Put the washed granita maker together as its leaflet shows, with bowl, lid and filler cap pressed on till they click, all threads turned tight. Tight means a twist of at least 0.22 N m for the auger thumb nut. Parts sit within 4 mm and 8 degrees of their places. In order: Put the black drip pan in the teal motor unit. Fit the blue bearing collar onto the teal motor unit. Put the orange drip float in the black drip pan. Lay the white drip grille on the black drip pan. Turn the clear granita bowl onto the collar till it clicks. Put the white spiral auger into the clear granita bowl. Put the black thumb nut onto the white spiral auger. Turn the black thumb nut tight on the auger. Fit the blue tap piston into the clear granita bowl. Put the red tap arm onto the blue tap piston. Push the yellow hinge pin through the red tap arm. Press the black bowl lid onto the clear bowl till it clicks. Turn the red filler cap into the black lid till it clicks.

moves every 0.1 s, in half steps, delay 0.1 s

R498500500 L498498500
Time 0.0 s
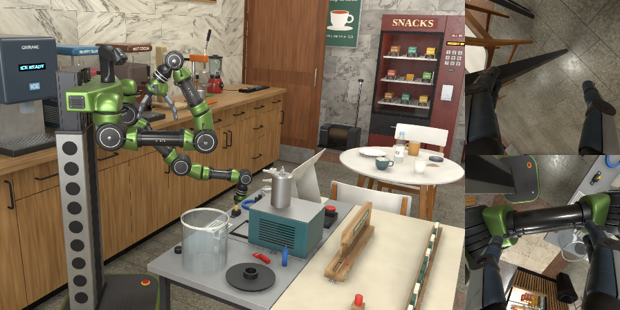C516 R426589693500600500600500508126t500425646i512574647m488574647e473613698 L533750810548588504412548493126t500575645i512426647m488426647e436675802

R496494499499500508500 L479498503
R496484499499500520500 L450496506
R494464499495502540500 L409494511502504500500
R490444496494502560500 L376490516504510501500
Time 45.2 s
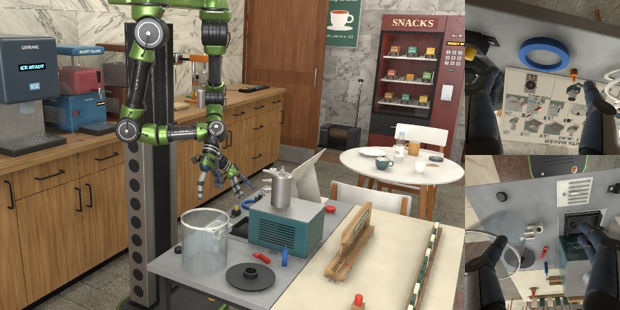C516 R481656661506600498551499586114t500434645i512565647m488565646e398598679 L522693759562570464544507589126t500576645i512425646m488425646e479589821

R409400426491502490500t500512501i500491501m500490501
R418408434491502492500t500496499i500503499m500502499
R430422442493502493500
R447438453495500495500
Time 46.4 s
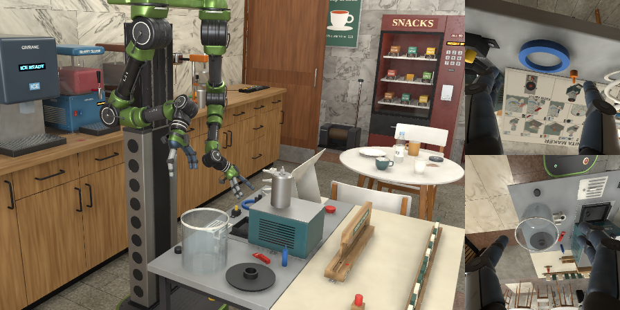C516 R457628641515598491552500585111t500435646i512564647m488563646e382589699 L521694759562570464544507590126t500576645i512425646m488425646e480590820

L522532487t500487504i500510503m500510503
L529546483t500497501i500502501m500502501
L533550481t500488503i500509503m500510502
L533548481t500504497i500498498m500497498
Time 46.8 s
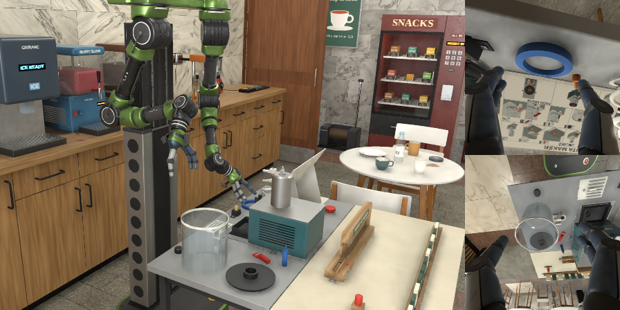C516 R457628641515598491552500585111t500435646i512564647m488563646e382589699 L525699757563569464544507590119t500568648i512431648m488432648e470592815

L531544483t500497501i500503501m500502501
L522532487t500507497i500496498m500494498
hold
Lm500497498
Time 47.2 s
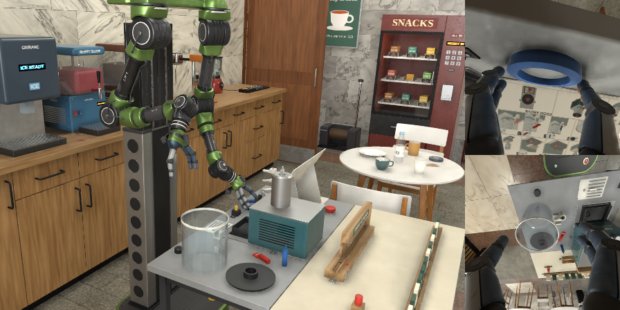C516 R457628641515598491552500585111t500435646i512564647m488563646e382589699 L529706754563569464544507590119t500568647i512432648m488432648e464596803

Lt500499499i500501499m500501499
Lt500490500i500510500m500510500
Lt500488500i500511500m500512500
Lt500493500i500503500m500504500
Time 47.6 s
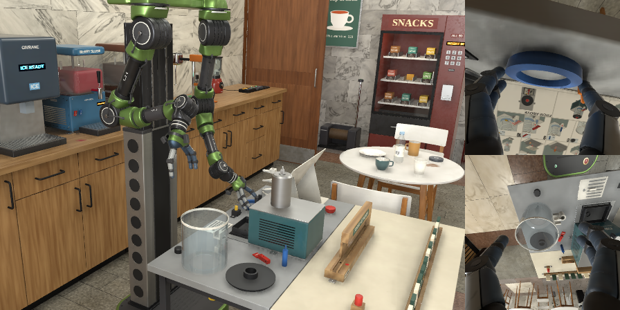C516 R457628641515598491552500585111t500435646i512564647m488563646e382589699 L530706754562569464544507590112t500565646i512436647m488436647e464596802

Lt500494501i500504501m500504501
Lt500484502i500514502m500510502
Lt500473502i500524502m500521502
Lt500474501i500525502m500519501
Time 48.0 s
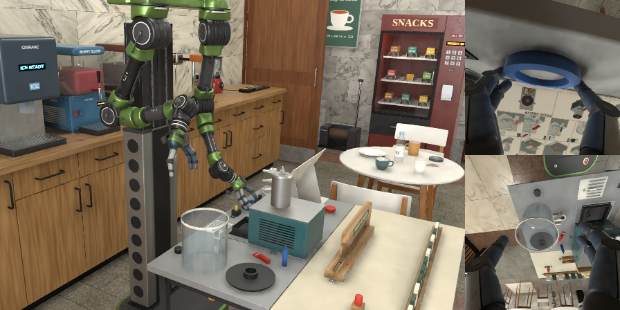C516 R457628641515598491552500585111t500435646i512564647m488563646e382589699 L530706754562569464544507590100t500559646i512437647m488445648e464596802

Lt500473499i500531501m500516499
Lt500475498i500536500m500511498
Lt500479498i500531501m500505498
Lt500489500i500526502m500495500
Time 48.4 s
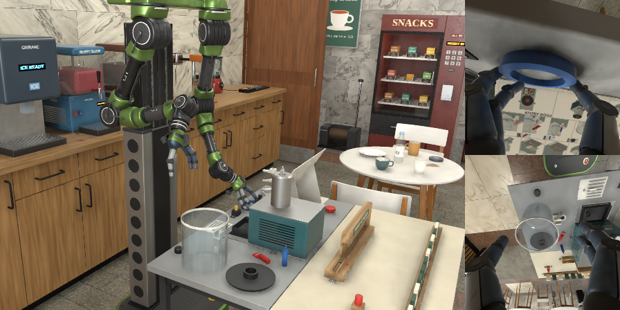C516 R457628641515598491552500585111t500435646i512564647m488563646e382589699 L530706754562569464544507590087t500552646i512433645m488464648e464596802

Lt500494500i500522502m500489500
Lt500497500i500519502m500487500
Lt500497500i500516502m500489499
L500488500t500498500i500513502m500491499
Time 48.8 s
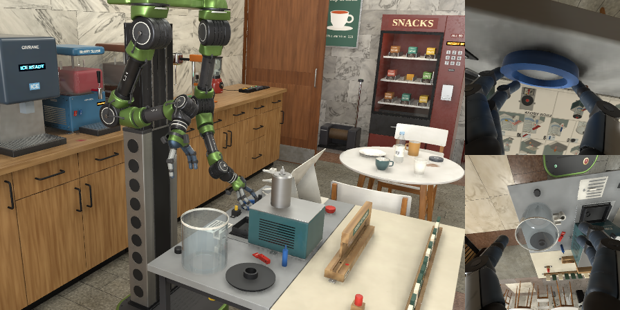C516 R457628641515598491552500585111t500435646i512564647m488563646e382589699 L530706754562569464544507590094t500557645i512436645m488455647e464596802

L500462500t500498501i500511502m500493500
L501436496m500495500
L502416488500504500500t500497501i500509502
L506406475500508500500i500510502m500499500
